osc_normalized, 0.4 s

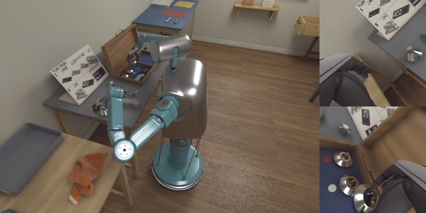R 520 -518 907, 0 1 -100, 90 44 0, 37, tips 15 11 124, 15 82 126, 6 45 63. L 442 239 1023, 0 0 -100, -98 21 0, 96, tips 15 12 123, 21 -106 124, 4 -106 125. Base. Camera -1 936 1824, 13 -71 -69, -98 -20 1

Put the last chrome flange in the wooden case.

[0.028, -0.153, -0.062, 0.000, 0.000, 0.000, 0.54, 0.000, 0.000, 0.000, 0.000, 0.000, 0.000, 0.000, 0.000, 0.000, 0.000, 0.000, 0.000, 0.000, 0.000, 0.000, -1.00, 0.000, 0.000, 0.000, 0.000, 0.000, 0.000, 0.000, 0.000, 0.000, 0.000, 0.000, 0.000]
